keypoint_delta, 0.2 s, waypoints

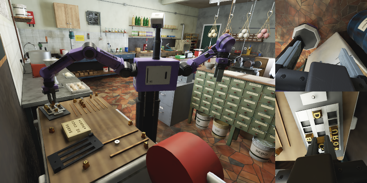R -605 465 967, 0 100 0, -70 0 -72, 17. L 502 224 873, 0 100 -1, -33 -1 -94, 94. Base. Camera 562, 1 36 93, 100 -3 0

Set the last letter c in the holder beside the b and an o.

R500505500487499488511499512 L500500500 B500500500
